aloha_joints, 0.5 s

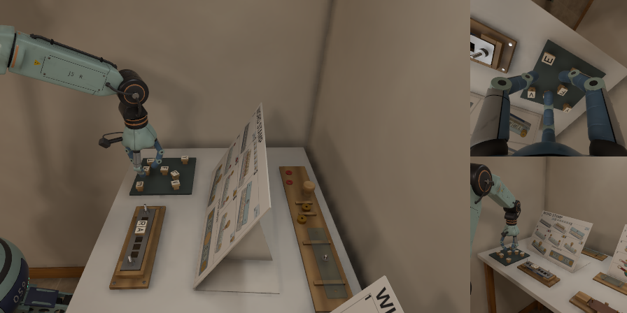R joints -21 8 101 -1 60 -59, 405 169 92, -3 6 -100, 16 99 5, 38, tips 0 -27 147, 23 14 147, -23 13 147. Torso joints 147. Base. Camera 547 -558 618, 14 81 -58, 99 -17 1
[-0.370, 0.145, 1.768, -0.011, 1.050, -1.038, 0.27, 0.000, -0.027, 0.147, 0.023, 0.014, 0.147, -0.023, 0.013, 0.147, 0.147, 0.000, 0.000, 0.000]

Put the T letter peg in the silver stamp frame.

[-0.441, 0.181, 1.748, 0.193, 0.942, -1.934, 0.27, 0.000, -0.027, 0.147, 0.024, 0.015, 0.147, -0.023, 0.014, 0.147, 0.147, 0.000, 0.000, 0.000]
